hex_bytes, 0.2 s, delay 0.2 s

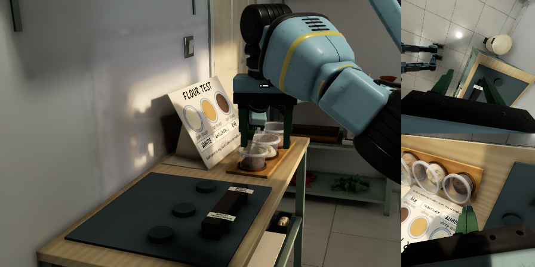R 147 418 1372, -15 88 45, -1 45 -89, 0. L 111 248 777, 0 100 0, -98 0 22, 66. Base. Camera 1370, -1 28 96, 100 3 0

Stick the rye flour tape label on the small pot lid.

8256A68797E994C966FFF80080080080080080066A800800800
